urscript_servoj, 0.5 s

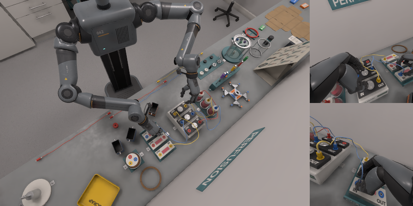R joints 51 36 -69 89 36 -43 72, 637 27 849, -6 36 -93, 99 17 1, 21, tips 17 29 123, 25 65 125, 6 68 126, -13 40 66. L joints 36 85 -46 124 53 -47 79, 583 234 996, 7 -36 -93, -98 -18 0, 33, tips 17 -22 124, 26 -71 125, 6 -71 124, -13 -41 67. Torso joints 665. Base. Camera 809 -140 1780, -33 23 -92, 46 89 6
servoj([0.8959, 0.6207, -1.2050, 1.5455, 0.6297, -0.7506, 1.2511]) # right
rq_move(198) # right
set_thumb([0.017, 0.029, 0.123]) # right
set_index([0.025, 0.065, 0.125]) # right
set_middle([0.006, 0.068, 0.126]) # right
set_ring([-0.013, 0.040, 0.066]) # right
servoj([0.6301, 1.4848, -0.8114, 2.1695, 0.9236, -0.8177, 1.3820]) # left
rq_move(168) # left
set_thumb([0.017, -0.022, 0.124]) # left
set_index([0.026, -0.071, 0.125]) # left
set_middle([0.006, -0.071, 0.124]) # left
set_ring([-0.013, -0.041, 0.067]) # left
set_torso([0.665])
set_base([0.000, 0.000, 0.0000])

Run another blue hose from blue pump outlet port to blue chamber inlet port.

servoj([0.8910, 0.6359, -1.2013, 1.5628, 0.6335, -0.7540, 1.2490]) # right
rq_move(224) # right
set_thumb([0.017, 0.032, 0.124]) # right
set_index([0.025, 0.060, 0.125]) # right
set_middle([0.006, 0.059, 0.125]) # right
set_ring([-0.013, 0.040, 0.067]) # right
set_thumb([0.016, -0.022, 0.124]) # left
set_base([0.000, 0.000, -0.0004])
